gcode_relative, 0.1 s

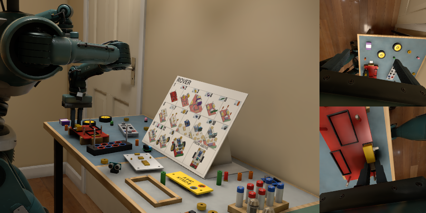R 290 161 50, -4 2 -100, -100 -2 4, 14. L 321 419 289, 1 -1 -100, 99 -16 1, 110. Base. Camera -205 -1395 471, 48 85 -20, 87 -48 5

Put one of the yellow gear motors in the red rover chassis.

T1 G91 G1 X-0.4 Y-1.2 Z0.0 A0.0 B0.0 C0.0 S0.0
